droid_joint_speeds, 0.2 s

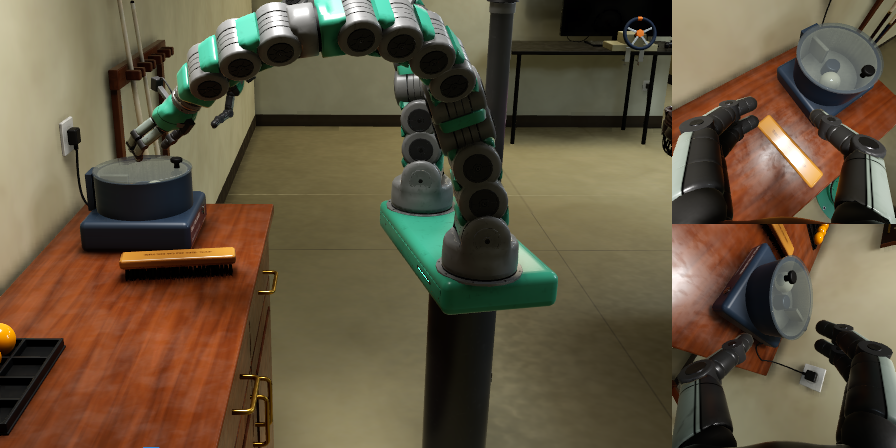R joints 21 3 17 27 26 17 -83, 600 -274 269, 59 57 -57, 49 31 81, 69, tips 0 -44 146, 12 43 147, -12 43 146. L joints -12 7 16 19 7 18 31, 726 119 279, 48 -53 -71, -74 -67 0, 58, tips 0 38 145, 12 -37 146, -12 -37 147. Camera 671 1742 693, -18 -92 -34, -98 19 0

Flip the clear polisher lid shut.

done
